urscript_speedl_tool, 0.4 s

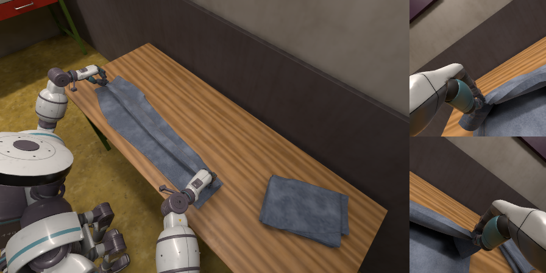R 47 985 420, 34 88 34, 61 -48 63, 0, tips 21 47 153, 30 64 155, 6 63 153. L -586 988 1072, 35 87 34, -61 49 -62, 0, tips 20 -46 154, 30 -62 155, 6 -60 153. Base. Camera 1102, 3 83 56, 100 -3 0

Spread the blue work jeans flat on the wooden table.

speedl(in_tool([-0.001, -0.129, 0.059, -0.26, 0.01, 0.00]), a=5) # right
rq_move(255) # right
set_thumb([0.000, 0.000, 0.000]) # right
set_index([0.000, 0.000, 0.000]) # right
set_middle([0.000, 0.000, 0.000]) # right
speedl(in_tool([-0.001, 0.105, 0.067, 0.25, -0.01, -0.01]), a=5) # left
rq_move(255) # left
set_thumb([0.000, 0.000, 0.000]) # left
set_index([0.000, 0.000, 0.000]) # left
set_middle([0.000, 0.000, 0.000]) # left
set_base([0.000, 0.000, 0.000])
